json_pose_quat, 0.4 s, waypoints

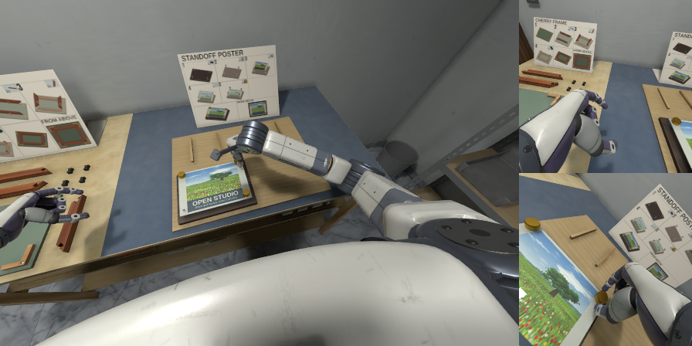R 533 -42 68, 0 0 -100, 96 28 0, 17, tips 16 24 125, 16 66 126, 6 45 69, -10 42 62, -21 41 56. L 428 401 150, 28 -58 -77, -90 -44 0, 38, tips 11 -9 124, 21 -88 125, 5 -36 72, -9 -34 63, -20 -35 59. Base. Head -15 56. Camera 119 -18 584, 54 -14 -83, -26 -97 0
{"right": {"position": [0.533, -0.042, 0.068], "rotation": [0.001, -0.600, -0.800, 0.000], "gripper": 0.017, "thumb": [0.016, 0.024, 0.125], "index": [0.016, 0.066, 0.126], "middle": [0.006, 0.045, 0.069], "ring": [-0.010, 0.042, 0.062], "little": [-0.021, 0.041, 0.056]}, "left": {"position": [0.428, 0.401, 0.150], "rotation": [0.181, 0.797, -0.497, 0.291], "gripper": 0.038, "thumb": [0.011, -0.009, 0.124], "index": [0.021, -0.088, 0.125], "middle": [0.005, -0.036, 0.072], "ring": [-0.009, -0.034, 0.063], "little": [-0.020, -0.035, 0.059]}, "base": [0.000, 0.000, 0.000], "head": [-0.262, 0.979]}

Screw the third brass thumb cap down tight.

{"right": {"gripper": 0.007, "thumb": [0.000, 0.031, 0.125], "index": [0.031, 0.059, 0.126], "middle": [0.006, 0.045, 0.068], "ring": [-0.010, 0.041, 0.062], "little": [-0.021, 0.041, 0.055]}, "left": {"gripper": 0.037, "index": [0.022, -0.087, 0.125], "ring": [-0.009, -0.034, 0.064]}}
